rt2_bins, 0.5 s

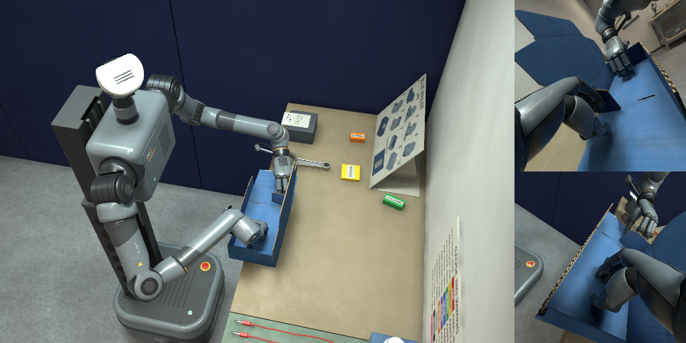R 434 -42 821, 0 -9 -100, 10 99 -9, 32, tips 17 23 123, 26 72 125, 6 71 125, -15 71 121. L 489 188 835, 12 -45 -89, -34 82 -46, 31, tips 17 -23 124, 26 -70 125, 6 -71 124, -15 -71 121. Base. Camera 709 -998 2406, -16 62 -77, 97 23 -2

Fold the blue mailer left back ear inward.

0 128 128 128 128 128 128 159 128 128 128 128 127 128 128 128 128 128 128 128 108 74 128 125 117 128 172 128 128 128 128 128 129 128 128 128 128 128 128 128 128 128
